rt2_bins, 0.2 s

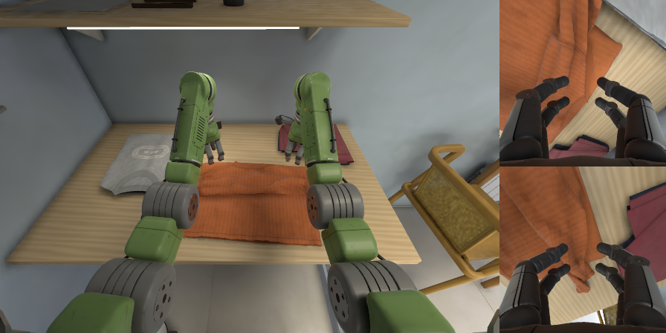R 666 -165 129, 7 0 -100, 90 -43 6, 42, tips 18 -29 147, 18 29 147, -18 29 147, -18 -29 147. L 668 135 128, 7 0 -100, 88 47 6, 41, tips 18 29 146, 18 -29 147, -18 -29 147, -18 29 147. Base. Head 0 46. Camera 116 0 637, 69 0 -72, 0 -100 0

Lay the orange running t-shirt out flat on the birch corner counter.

0 131 127 122 128 129 128 170 128 128 128 128 128 128 128 128 128 128 128 128 130 126 122 128 130 128 172 128 128 128 128 128 128 128 128 128 128 128 128 128 128 128 128 128
